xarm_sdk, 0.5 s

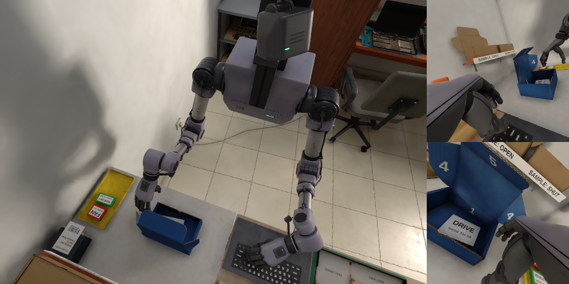R 484 -310 926, 0 1 -100, 100 -5 0, 81, tips 15 -1 124, 25 95 125, 5 95 125, -15 94 122, -38 94 107. L 523 152 944, 10 -54 -84, -74 52 -43, 29, tips 15 -25 125, 22 -69 126, 5 -69 126, -13 -69 122, -33 -70 109. Base. Camera 708 43 1921, -51 -18 -84, -35 94 1
right.set_servo_cartesian([484.3, -309.7, 926.1, 179.8, -0.3, 87.2])
right.set_gripper_position(715)
right.move_thumb(14.9, -0.9, 123.9)
right.move_index(24.9, 94.8, 125.1)
right.move_middle(5.0, 94.7, 125.0)
right.move_ring(-15.0, 94.3, 122.0)
right.move_little(-38.0, 94.0, 107.2)
left.set_servo_cartesian([522.7, 152.3, 943.8, -153.1, -20.2, -135.3])
left.set_gripper_position(257)
left.move_thumb(15.1, -24.8, 124.7)
left.move_index(22.4, -69.0, 125.8)
left.move_middle(5.0, -68.5, 125.5)
left.move_ring(-12.7, -68.9, 121.7)
left.move_little(-32.8, -69.6, 109.2)
base.move(0.0, 0.0, 0.0)

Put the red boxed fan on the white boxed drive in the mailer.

right.set_servo_cartesian([488.8, -396.7, 925.0, 180.0, -0.2, 64.8])
right.set_gripper_position(714)
right.move_thumb(14.8, -0.9, 123.9)
right.move_index(25.0, 94.7, 125.1)
right.move_middle(5.0, 95.0, 125.0)
right.move_ring(-14.6, 94.8, 121.9)
right.move_little(-37.7, 94.2, 107.2)
left.set_servo_cartesian([522.5, 152.2, 943.7, -153.1, -20.2, -135.3])
left.set_gripper_position(255)
left.move_thumb(15.2, -25.6, 124.4)
left.move_index(22.8, -68.3, 125.3)
left.move_middle(5.0, -68.5, 125.6)
left.move_ring(-13.2, -69.4, 121.8)
left.move_little(-33.0, -69.4, 109.1)
base.move(-0.1, -0.1, 0.0)
